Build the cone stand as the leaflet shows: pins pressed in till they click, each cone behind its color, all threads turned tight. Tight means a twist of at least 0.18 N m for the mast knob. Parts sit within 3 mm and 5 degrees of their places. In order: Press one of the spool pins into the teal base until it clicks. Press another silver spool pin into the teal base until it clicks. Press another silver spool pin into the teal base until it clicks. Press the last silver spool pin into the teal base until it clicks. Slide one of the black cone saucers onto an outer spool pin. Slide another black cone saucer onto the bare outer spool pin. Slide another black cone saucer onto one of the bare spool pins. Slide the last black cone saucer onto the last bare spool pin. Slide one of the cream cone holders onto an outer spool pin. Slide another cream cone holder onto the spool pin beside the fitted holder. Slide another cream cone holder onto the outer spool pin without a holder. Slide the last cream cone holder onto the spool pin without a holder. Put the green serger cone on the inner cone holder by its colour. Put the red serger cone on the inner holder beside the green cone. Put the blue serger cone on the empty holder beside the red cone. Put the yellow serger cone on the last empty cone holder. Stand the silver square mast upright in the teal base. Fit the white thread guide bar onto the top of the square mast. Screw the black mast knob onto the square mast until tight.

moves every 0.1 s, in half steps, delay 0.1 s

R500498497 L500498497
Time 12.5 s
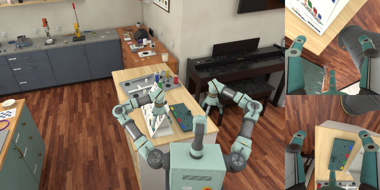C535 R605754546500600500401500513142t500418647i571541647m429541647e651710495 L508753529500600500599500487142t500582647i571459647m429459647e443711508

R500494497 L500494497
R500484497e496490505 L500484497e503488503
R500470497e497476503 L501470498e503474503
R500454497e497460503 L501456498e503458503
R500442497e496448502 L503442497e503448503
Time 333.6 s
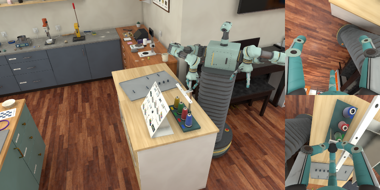C535 R580731598500600500400500508021t500482646i517509646m485509646e553672664 L674713586500600500411500546142t500582647i571459647m429459647e742671583

R500496503500650500500
R500496503500650500500
R500498503500650500500
R500496503498650499500
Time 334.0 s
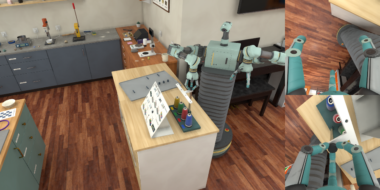C535 R580731598500600500438500579021t500482646i517509646m485509646e552675664 L674713586500600500411500546142t500582647i571459647m429459647e742671583

R500496503497648500500i479490488
R500496503499648502500e498528490
R500498503500648500500
R500496503500650500500
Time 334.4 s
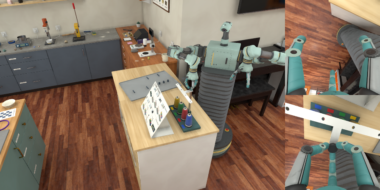C535 R580731598500600500515500599021t500482646i517509646m485509646e552678663 L674713586500600500411500546142t500582647i571459647m429459647e742671583

R500496503500650500500
R500496503500650500500
R500498503500650500500
R500498503499650502500
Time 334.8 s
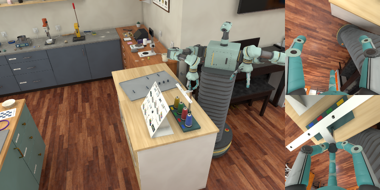C535 R580731598500600500583500556021t500482646i517509646m485509646e551682662 L674713586500600500411500546142t500582647i571459647m429459647e742672583

R500496503499648502500
R502496504499648502500
R502496504498648499500
R502498504498650499500
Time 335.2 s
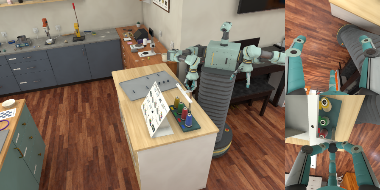C535 R580731598499600500598501478021t500482646i517509646m485509646e551685661 L674713586500600500411500546142t500582647i571459647m429459647e742671583

R500498503498650499500
R500498503500650500500
R500498503500648500500
R500498503500642500500e506532487
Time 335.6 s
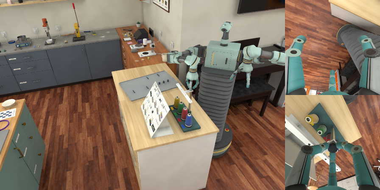C535 R580731598500600500550500413021t500482646i517509646m485509646e550690660 L674713586500600500411500546142t500582647i571459647m429459647e742671583

R500496503500604500500
R500496503500560500500
hold
hold
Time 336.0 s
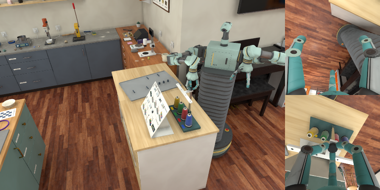C535 R580731598500600500498500400021t500482646i517509646m485509646e551694659 L674713586500600500411500546142t500582647i571459647m429459647e742672583

hold
hold
Rt500511495i483493492m514491493
Rt500504499i494497498m505497498
Rt500499500i501500500m500501500
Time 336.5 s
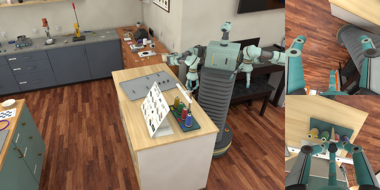C535 R580731598500600500496500400021t500481646i517509646m485509646e551694659 L674713586500600500411500546142t500582647i571459647m429459647e742672583

Rt500498500i502501500m499501500
Rt500497499i503501499m498501499
Rt500496499i503502499m497502499
Rt500496500i503502500m495503500
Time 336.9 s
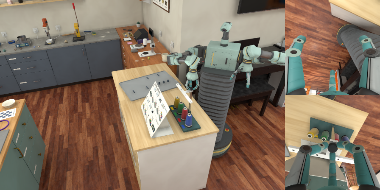C535 R580731598500600500496500400027t500478646i520510646m482510646e551694659 L674713586500600500411500546142t500582647i571459647m429459647e742672583

hold
R500498503500492500500
R500498503500454500500
R500498503500410500500i500501500
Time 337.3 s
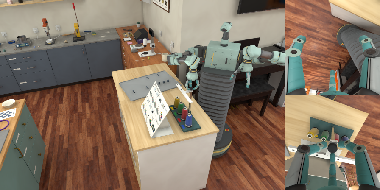C535 R580731598500600500499500400034t500475646i522512646m478513646e551694659 L674713586500600500411500546142t500582647i571459647m429459647e742672583

R502498504500376500500t500499500
R502498504500360500500
R502498504500356500500
R500496503500354500500
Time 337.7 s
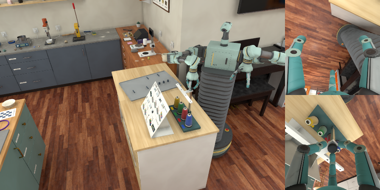C535 R580731598500600500560500420035t500474646i522513646m478513646e551690660 L674713586500600500411500546142t500582647i571459647m429459647e742672583

R500496503500352500500e503478503
R500496503500352500500
R500498503500350500500
R500498503500350500500
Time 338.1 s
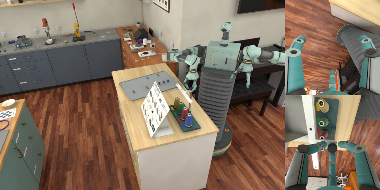C535 R580731598500600500599500488035t500474646i522513646m478513646e551686661 L674713586500600500411500546142t500582647i571459647m429459647e742672583

R500498503500350500500
R500496503500352500500
R500498503500352500500
R500498503500352500500
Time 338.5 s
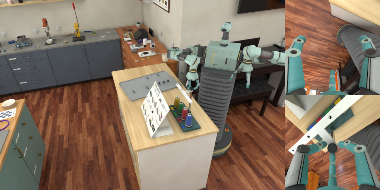C535 R580731598500600500576500565035t500474646i522513646m478513646e551681662 L674713586500600500411500546142t500582647i571459647m429459647e742672583

R500498503500352500500
R500496503500352500500
R500496503500350500500
R500498503500350500500
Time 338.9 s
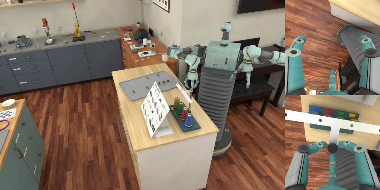C535 R580731598500600500505500600035t500474646i522513646m478513646e552678663 L674713586500600500411500546142t500582647i571459647m429459647e742672583

R500498503500350500500
R502498504500352500500
R500496503500352500500
R500498503500352500500
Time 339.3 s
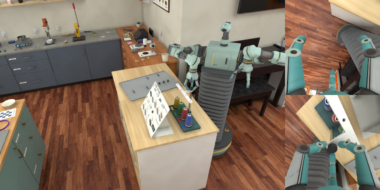C535 R580731598500600500430500572035t500474646i522513646m478513646e553674664 L674713586500600500411500546142t500582647i571459647m429459647e742672583

R500498503500350500500
R500498503500350500500
R502498504500350500500
R502498504500352500500
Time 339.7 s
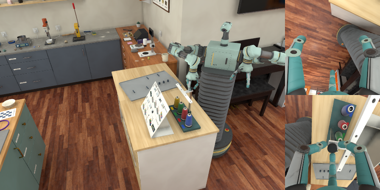C535 R580731598500600500401500487035t500474646i522513646m478513646e554671664 L674713586500600500411500546142t500582647i571459647m429459647e742672583

R500496503500352500500
R500496503500358500500
R500498503500396500500
R500498503500440500500
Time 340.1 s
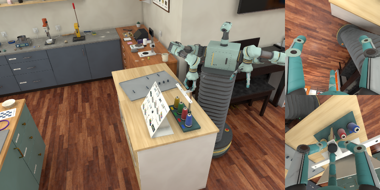C535 R580731598500600500432500427035t500474646i522513646m478513646e554670665 L674713586500600500411500546142t500582647i571459647m429459647e742672583

hold
Rt500503500i497498500m503498500
Rt500504500i496498500m504498500
Rt500504500m504498500
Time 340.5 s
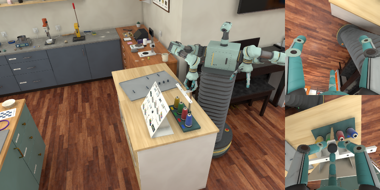C535 R580731598500600500446500416032t500476646i521512646m479512647e554669665 L674713586500600500411500546142t500582647i571459647m429459647e742672583

Rt500504500i496498500m504497500
Rt500504500i496498500m504497500
Rt500504500i496498500m504497500
Rt500502499i496498498m505498498
Rt500508496i489493494m512493493
